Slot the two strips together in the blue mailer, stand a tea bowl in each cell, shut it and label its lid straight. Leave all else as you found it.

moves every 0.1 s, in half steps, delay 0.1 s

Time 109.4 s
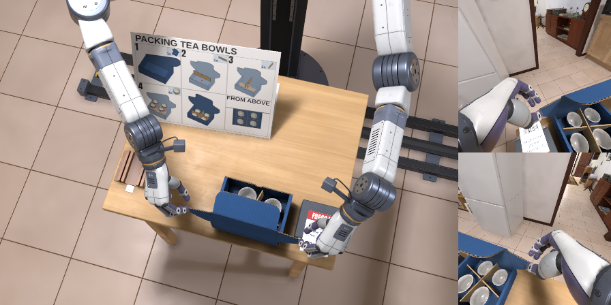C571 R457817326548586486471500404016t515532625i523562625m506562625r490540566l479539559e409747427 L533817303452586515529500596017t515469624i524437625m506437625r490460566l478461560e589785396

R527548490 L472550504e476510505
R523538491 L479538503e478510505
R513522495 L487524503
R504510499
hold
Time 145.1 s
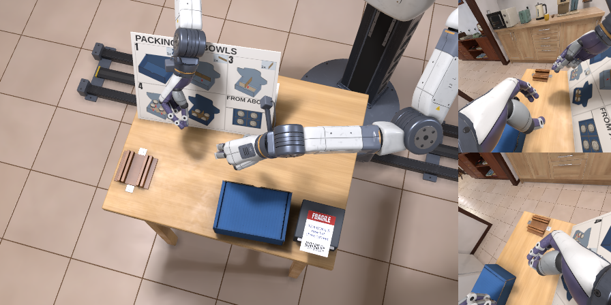C571 R454823384533558426412547497000t515542624i524551625m506552625r490541561l479540555e465767501 L488821366483591539594503533042t515482624i524425625m506425625r490460566l479461559e600796363

hold
hold
hold
hold
Li500499500
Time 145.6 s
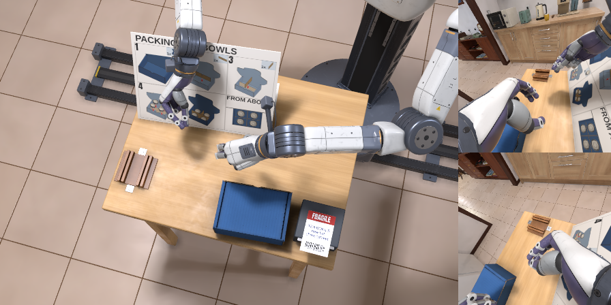C571 R454823384533559426412547497000t515542624i524551625m506552625r490541561l479540555e465767501 L489821366483591539594503533042t515482624i524425625m506425625r490460566l479461559e600796363

Lt500504501i499494501m499506497
Lt500511502i496483502m499519485
Lt500522500i496478500m499529466
Lt500524498i493477497m500524459
Lt501516498m501511467
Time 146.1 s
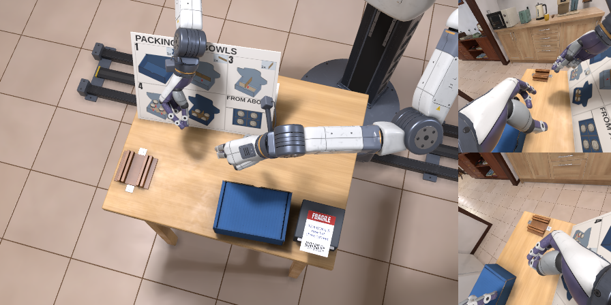C571 R454823384533559426412547497000t515542624i524551625m506552625r490541561l479540555e465767501 L489821366483591539594503533054t515497626i520405627m505451600r490460566l479461559e600796363

Lt500509499m501502486
Lt500505499m501501494
Lm500500497
R506508489501496502500 L511506489500502500500t500489501i500508501
R524530453506486504500 L539520454501512502500i500512501
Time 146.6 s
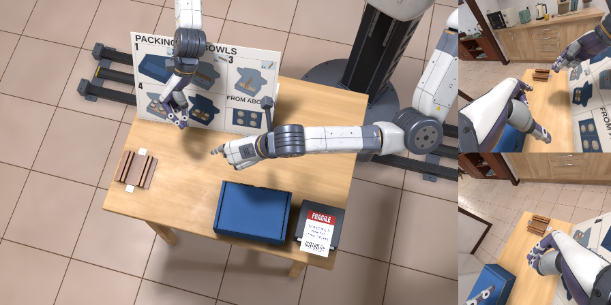C571 R454823384533559426412547497000t515542624i524551625m506552625r490541561l479540555e465767501 L489821366483591539594503533070t515511623i515396624m506457575r490460566l479461559e600796363

R545552415510474509500 L570536418500520504500t500487501i500512501
R558560388512466514500e521522377 L591542394500524511500t500490500i500507499
R562556382513462521500e530516371 L598538391498524516500t500490499i500508499
R561542380511462528500e540508369 L602532394494522522500t500489500i500510500
R561528380510460535500e551506365 L601522398491520525500t500489500i500512500
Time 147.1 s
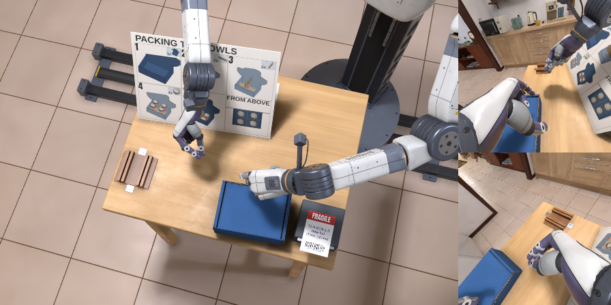C571 R466835363542568440410538479000t515542624i524551625m506552625r490541561l479540555e469771481 L507829346483590541598511517042t515492624i515413625m506456575r490460566l479461559e613797359

R557510375508458542500e562496365 L603516398488516529500t500489500i500512500
R554492372506458547500e570488370 L605512397483512533500t500491500i500512500
R551468369501460549500e577480380 L609506397480508536500t500492500i500512500
R544458389499466546500e570478402 L608500400476506536500t500491500i500505500
R527466433497478529500 L607490402471502535500t500497500i500505500
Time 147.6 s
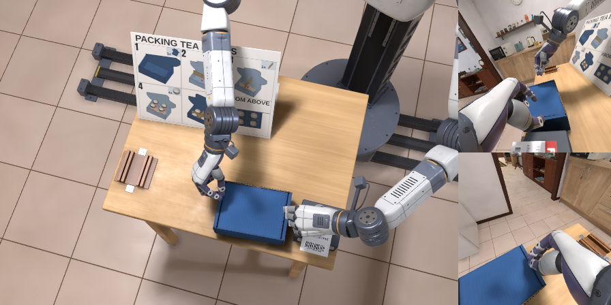C571 R479835334533584457414508450000t515542624i524551625m506552625r490541561l479540555e484770450 L531832321464587532593537504018t515477625i516432626m506456575r490460566l479461559e629799358

R507484475 L607486407467498535500t500496500
L606480410465494536500t500498499i500504499m500500499r500500499
L595480420465494531500t500499500i500502500r500500499
L561486447478496520500t500497499i500504499
Lt500494499i500507499m500500498r500500498l500500498
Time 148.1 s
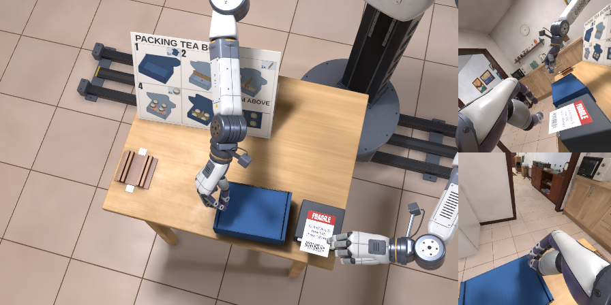C571 R480832328528586458417500444000t515542624i524551625m506552625r490541561l479540555e489768442 L555827299440579508579561493011t515472624i516436625m506456574r490460566l479461559e641800360

Lt500499500i499499500m500500501r500500501l500500501
L496500502499500498500m500500501r500500501l500500501
hold
hold
L500500500
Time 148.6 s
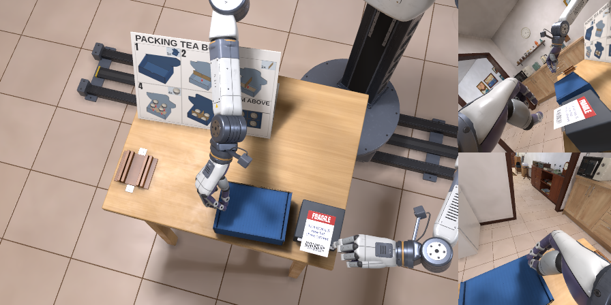C571 R480832328528586458417500444000t515542624i524551625m506552625r490541561l479540555e489768443 L556827298439579506578562492010t515471624i515436625m506456574r490460566l479461560e642800360

Re496502502 Le506506498
Re493508503 L498498501e509514496
Re489514505 Le513524495
Re489516505 Le511528495
Re489518505 L502500499e510530494
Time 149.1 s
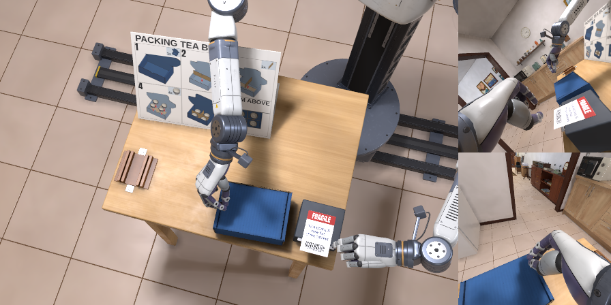C571 R480832328528586458417500445000t515542624i524551625m506552625r490541561l479540555e488770443 L556827298439579506579561492010t515471624i515436625m506456574r490460566l479461560e643803360

Re491516504 Le509526494
R500500500e493514503 Le507522495
Re496506500 L500500500
hold
hold
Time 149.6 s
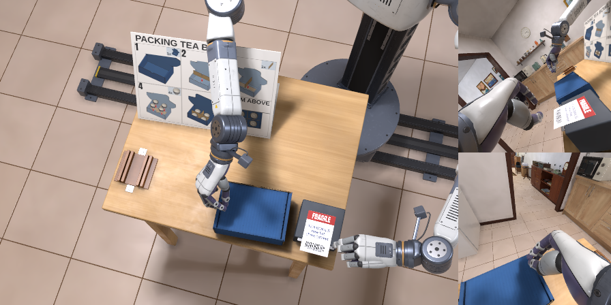C571 R481832328528586458417500445000t515542624i524551625m506552625r490541561l479540555e486773444 L556827298439579506579561492010t515471624i515436625m506456574r490460566l479461560e645808359

hold
L502520499502500510500
L504538498503500518500
L506554500503500523500
L506552498503500523500
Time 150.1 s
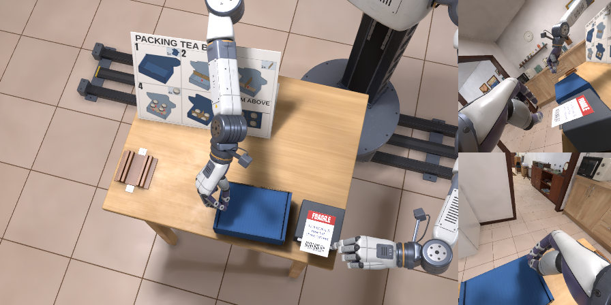C571 R481832328528586458417500444000t515542624i524551625m506552625r490541561l479540555e486773444 L556831298433574507574567493010t515471624i515436625m506456574r490460566l479461560e644811360

L507552497503500524500
L506550498503500524500
L504548498503500523500
L500544500501500519500
L494534500501500513500
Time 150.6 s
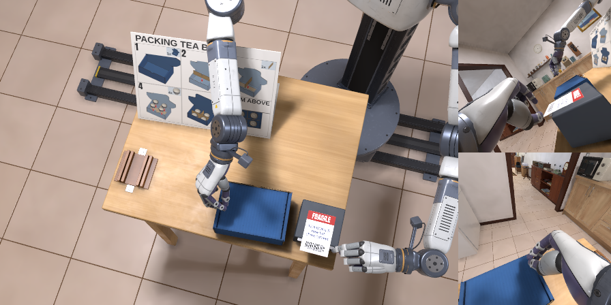C571 R481832328528586458417500445000t515542624i524551625m506552625r490541561l479540555e486773444 L557843297420560508559580494010t515471624i515436625m506456574r490460566l479461560e635815362

L487522501500500506500
L480514504
L478510505500500500500
L477508503
L477508501
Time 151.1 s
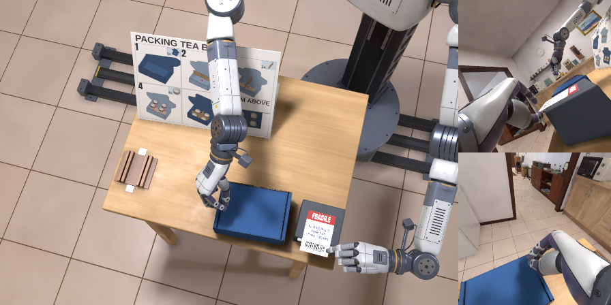C571 R481832328528586458417500444000t515542624i524551625m506552625r490541561l479540555e486773444 L553847298417556508555583495010t515471624i515436625m506456574r490460566l479461560e627813361

L477508501
L479506502
L486504502
hold
hold
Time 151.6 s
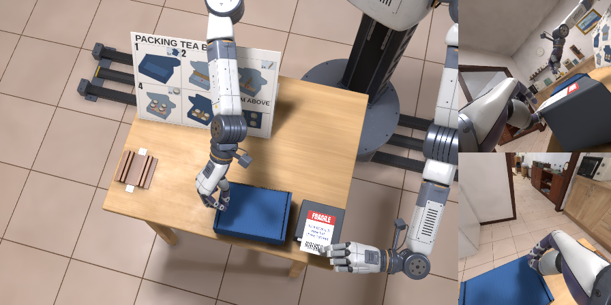C571 R481832328528586458417500444000t515542624i524551625m506552625r490541561l479540555e486773444 L549849298417556509556583495010t515471624i515436625m506456574r490460566l479461560e624812360

hold
hold
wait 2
L502498499
hold
hold
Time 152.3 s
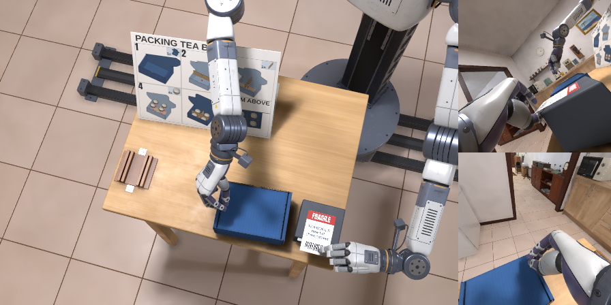C571 R481832328528586458417500444000t515542624i524551625m506552625r490541561l479540555e486773444 L549848298418556508556583495010t515471624i515436625m506456574r490460566l479461560e623812360

hold
Lt500495500i501505500
hold
Li501505500
Lt500496500i500505500
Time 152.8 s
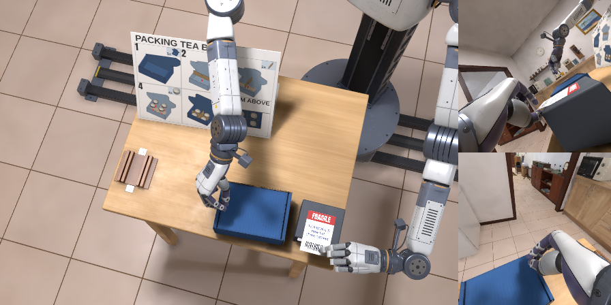C571 R481832328528586458417500444000t515542624i524551625m506552625r490541561l479540555e486773444 L549848298418556508556583495004t515467624i516440625m506456574r490460566l479461560e624812360

Lt500496500i500505500
Li500505500
Lt500496500i501505500
Lt500496500i501505500
L497496499t500496500
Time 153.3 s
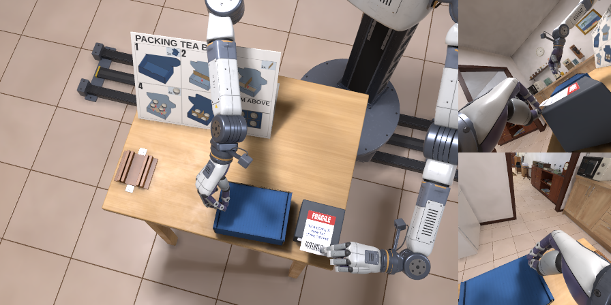C571 R481832328528586458417500444000t515542624i524551625m506552625r490541561l479540555e486773444 L549848298418556508556583495000t515462624i516446626m506456574r490460566l479461560e624812360

L496478500t500495500i500502499
L491458499t500497499i500505499
L491444499t500492497i501508497m500500498r500500498l500500498
L490438502t500488495i502512496m500500497r500500497e532510509
L491440504m500500497l501500497e530506505
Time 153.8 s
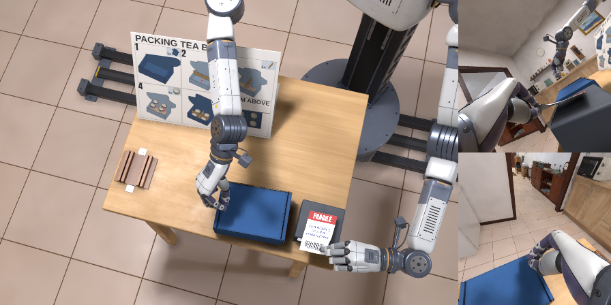C571 R481832328528586458417500444000t515542624i524551625m506552625r490541561l479540555e486773444 L547840298418556508556583495000t515461625i517449625m506456573r490460565l479461559e627814362

L488440503m500500497r500500497
L477446507m500500497r500500497l501499497
L461454511497498499500t501488496m500500497r500500497
L433470525495498498500m500500497r500500497l500500498
L409484537492498497500m500500497r500500497l500500498
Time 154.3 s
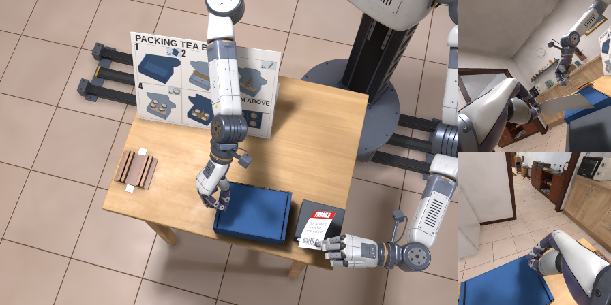C571 R481832328528586458417500444000t515542624i524551625m506552625r490541561l479540555e486773444 L542828300418557507556582494000t515460624i517450625m506456568r490460561l479460555e631815363

L391492546491498495500
L388492548491498495500m500500497r500499498l500499498e454508510
L389492545491498495500
L391492544491496495500
L391492546491496493500m500499498r499499499l500499499
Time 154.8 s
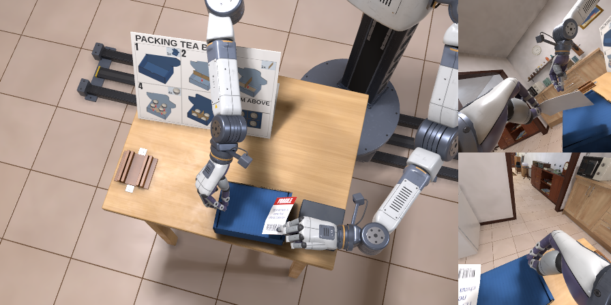C571 R481832328528586458417500445000t515542624i524551625m506552625r490541561l479540555e486773444 L516826310420560503560579490000t515460624i517450625m506456564r490459558l479459552e621817365

L397492544491496495500
L432494530494498496500
L470498512r500499499l500500499
hold
hold
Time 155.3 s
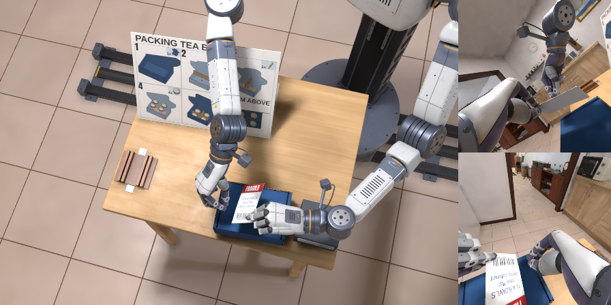C571 R480832328528586458417500444000t515542624i524551625m506552625r490541561l479540555e486773444 L500825317423563498563577487000t515460624i517450625m506455563r490458556l478458551e610816367

hold
R522520495 L506520500514490503500
R540538492 L510540498526480507500
R540536492503500501500 L514554497529476508500
R517516495 L513546495522480506500
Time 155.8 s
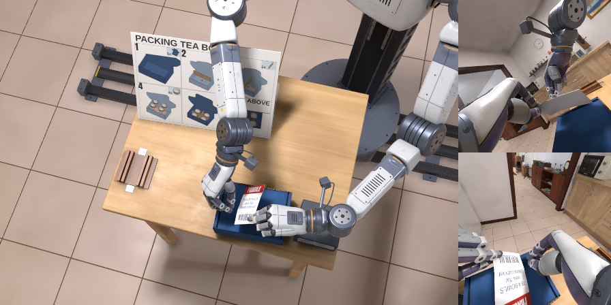C571 R485836328528586458417500444000t515542624i524551625m506552625r490541561l479540555e488775443 L501829317421562499562579500000t515460624i517450625m506455563r490458556l478458551e611819369

L512542497514488503500
L508536499
L507536501e500504506
L508534499
L509536496
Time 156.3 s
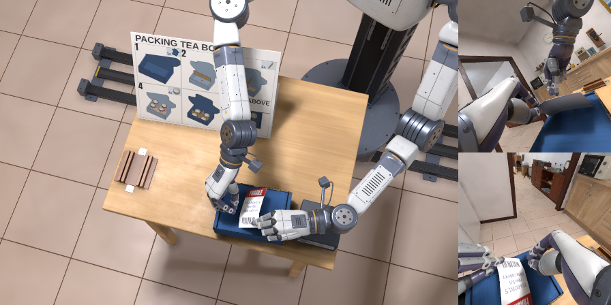C571 R486837327528587459417500445000t515542624i524551625m506552625r490541561l479540555e489776442 L503838316420560498559580511000t515460624i517450625m506455563r490458556l478458551e612823375

L509532496
L504522500
R500500500
L500500500
hold
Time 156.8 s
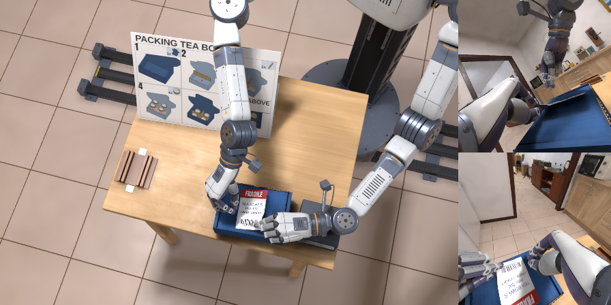C571 R486837327528587459417500445000t515542624i524551625m506552625r490541561l479540555e489776442 L505844316420560498559580511000t515460624i517450625m506455563r490458556l478458551e611824376

hold
hold
hold
Re499488498
Re500476494
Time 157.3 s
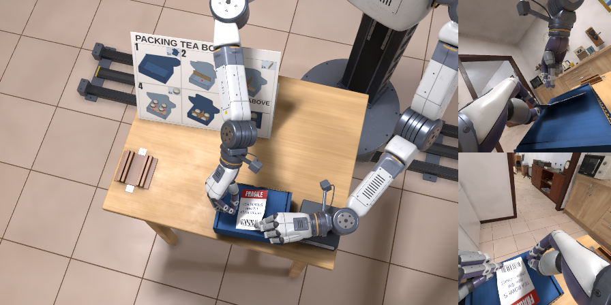C571 R486837327528587459417500445000t515542624i524551625m506552625r490541561l479540555e489775441 L505844316420560498560580511000t515460624i517450625m506455563r490458556l478458551e611824376

Re501466491
Re503468490
hold
hold
hold
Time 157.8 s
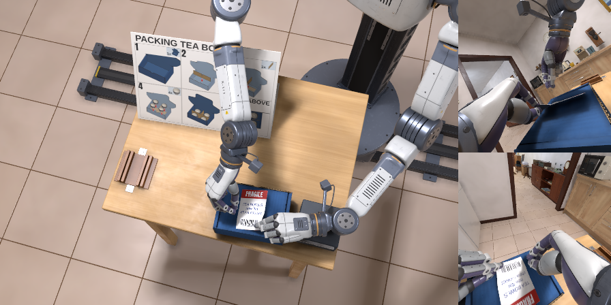C571 R486837327528587459417500445000t515542624i524551625m506552625r490541561l479540555e489770440 L505844316420560498560580511000t515460624i517450625m506455563r490458556l478458551e611824376

R538502530
R573504557e464484534
R590512567e466490538
R578518555e481504523
R557532529e499518507
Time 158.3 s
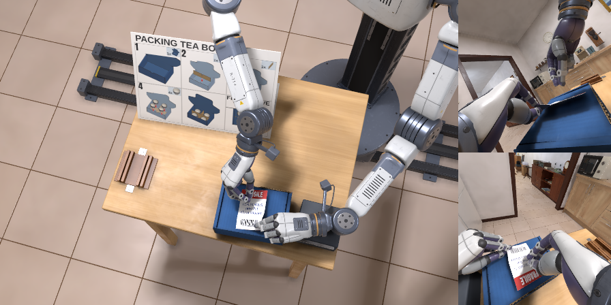C571 R498838336527587459417500445000t515542624i524551625m506552625r490541561l479540555e484768444 L505844316420560498560580511000t515460624i517450625m506455563r490458556l478458551e611824376

R532540509e507524497
R514540498e511526495
R504532500500500500500e507520497
R503518501
R500508500
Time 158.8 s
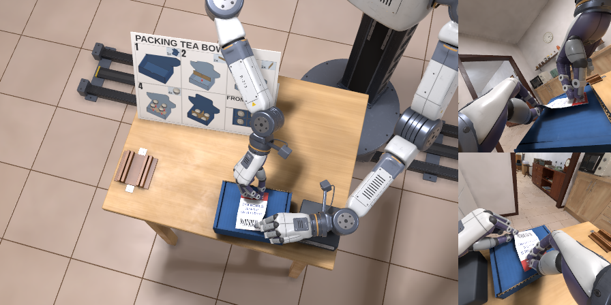C571 R505846339527587459417500445000t515542624i524551625m506552625r490541561l479540555e485773445 L505844316420560498560580511000t515460624i517450625m506455563r490458556l478458551e611823376

hold
hold
R500500500
hold
R500504500
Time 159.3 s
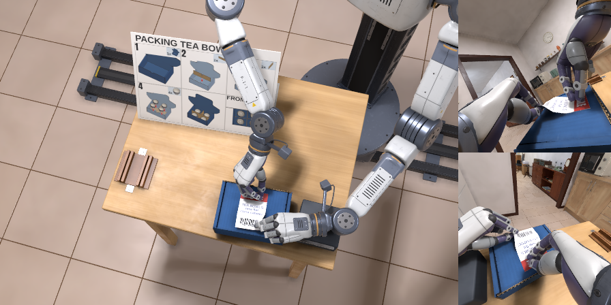C571 R505847339527587459417500445000t515542624i524551625m506552625r490541561l479540555e486774444 L505844316420560498560580511000t515460624i517450625m506455563r490458556l478458551e611824376

R500506500
R500508500
hold
R501508502
hold
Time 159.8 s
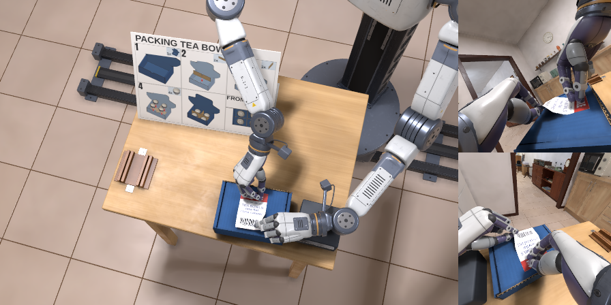C571 R504847339527587458417500445000t515542624i524551625m506551624r490541561l479540555e486774444 L505844316420560498560580511000t515460624i517450625m506455563r490458556l478458551e611824376

hold
R500506494
R497506482
R495504472
R493504466
R492504464
R492504464
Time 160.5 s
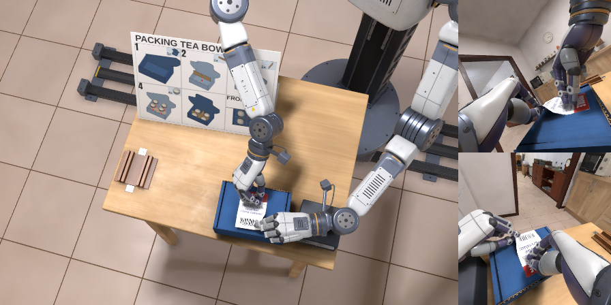C571 R504847334528587459417500445000t515542624i524551625m506550624r490541561l479540555e489775442 L505844316420560498560580511000t515460624i517450625m506455563r490458556l478458551e611824376

R492504471
hold
hold
hold
hold
